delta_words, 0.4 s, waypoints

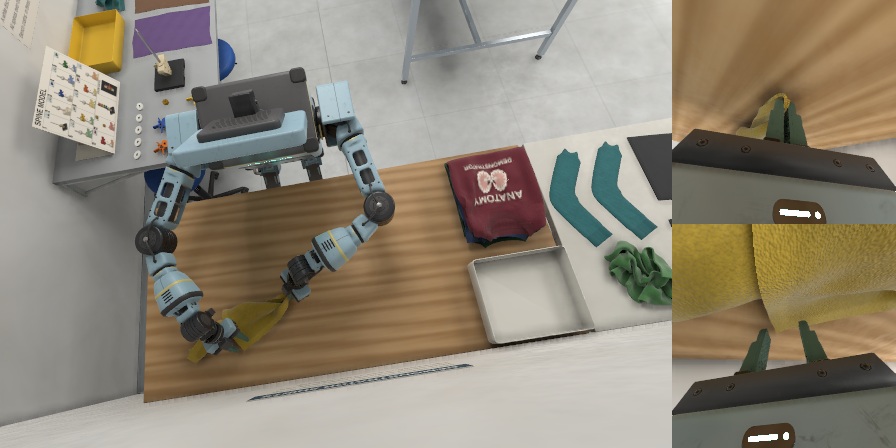R -445 1237 -13, 35 90 -25, 70 -8 71, 41. L -270 1230 153, -34 90 -27, 61 -1 -79, 4. Base. Camera 1270, -8 94 32, 100 9 0

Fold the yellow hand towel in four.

R right 2 down 3 tipaway 0 L right 0 tipaway 0 close 4 B500500500
